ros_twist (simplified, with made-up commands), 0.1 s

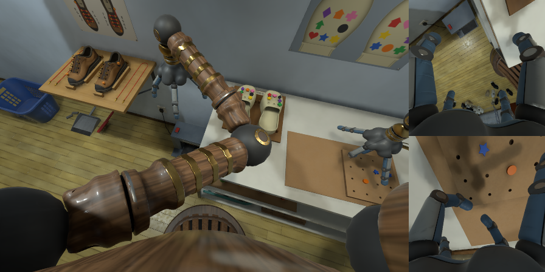R 461 -706 78, 0 1 -100, -33 94 0, 32, tips 0 -26 163, 146 0 158, 0 26 163, -143 0 160. L 633 126 258, 0 0 -100, 0 -100 0, 195, tips 0 110 179, 110 0 179, 0 -110 179, -110 0 179. Base. Camera 101 -4 856, 48 2 -87, 4 -100 0

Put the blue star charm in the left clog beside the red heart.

right_twist: {linear: {x: -0.122, y: -0.198, z: -0.045}, angular: {x: -0.02, y: 0.00, z: -0.06}}
right_gripper: {position: 0.033}
right_thumb: {thumb_x: 0.000, thumb_y: 0.000, thumb_z: 0.000}
right_index: {index_x: 0.000, index_y: 0.000, index_z: 0.000}
right_middle: {middle_x: 0.000, middle_y: 0.000, middle_z: 0.000}
right_ring: {ring_x: 0.000, ring_y: 0.000, ring_z: 0.000}
left_twist: {linear: {x: 0.000, y: 0.000, z: 0.000}, angular: {x: 0.00, y: 0.00, z: 0.00}}
left_gripper: {position: 0.195}
left_thumb: {thumb_x: 0.000, thumb_y: 0.000, thumb_z: 0.000}
left_index: {index_x: 0.000, index_y: 0.000, index_z: 0.000}
left_middle: {middle_x: 0.000, middle_y: 0.000, middle_z: 0.000}
left_ring: {ring_x: 0.000, ring_y: 0.000, ring_z: 0.000}
cmd_vel: {linear: {x: 0.000, y: 0.000}, angular: {z: 0.00}}
